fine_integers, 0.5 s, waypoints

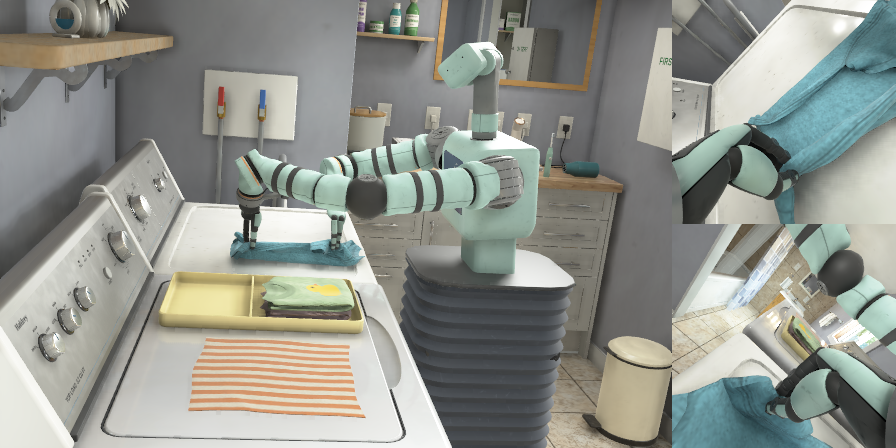R 388 90 38, 2 20 -98, 11 97 20, 0, tips 12 29 106, 16 41 105, 6 42 107. L 589 84 25, -5 24 -97, -17 96 24, 0, tips 14 -35 102, 18 -47 104, 4 -46 104. Base. Camera 578 1731 529, -11 -96 -26, -99 9 8
38844,9050,3837,1695,31075,3148,42,1240,2864,10565,1610,4131,10510,636,4201,10672,58854,8425,2506,2690,-30811,-3800,0,1404,-3546,10240,1794,-4721,10424,354,-4602,10392,0,0,0

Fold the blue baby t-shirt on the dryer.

38685,6351,3616,1624,30798,4854,0,1482,5154,9712,1640,2838,9961,454,3321,10202,58896,6985,2048,2700,-30434,-5856,0,1469,-4535,9835,1695,-4029,10156,374,-4434,10297,2,-2,-1
